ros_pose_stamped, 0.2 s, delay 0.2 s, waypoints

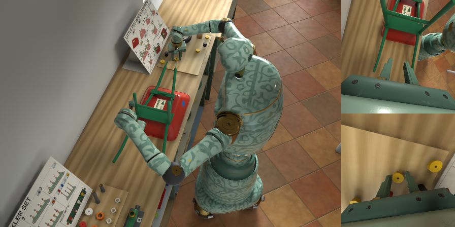R 504 -433 844, 0 0 -100, 90 44 0, 37. L 474 296 1085, 0 -42 -91, -100 0 0, 30. Base. Camera 63 1087 2391, 18 -57 -80, -95 -30 0
right_pose: {position: {x: 0.5043, y: -0.4332, z: 0.8444}, orientation: {x: -0.529, y: -0.848, z: -0.001, w: 0.001}}
right_gripper: {position: 0.0375}
left_pose: {position: {x: 0.4739, y: 0.2963, z: 1.0853}, orientation: {x: 0.689, y: -0.692, z: 0.151, w: 0.153}}
left_gripper: {position: 0.0305}
base: {forward: 0.0000, left: 0.0000, turn_left: 0.000}

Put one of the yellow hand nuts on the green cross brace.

right_pose: {position: {x: 0.5043, y: -0.4332, z: 0.8424}, orientation: {x: -0.529, y: -0.848, z: 0.001, w: -0.002}}
right_gripper: {position: 0.0005}
left_pose: {position: {x: 0.4743, y: 0.2960, z: 1.0849}, orientation: {x: 0.690, y: -0.691, z: 0.151, w: 0.154}}
base: {forward: -0.0001, left: 0.0001, turn_left: 0.000}
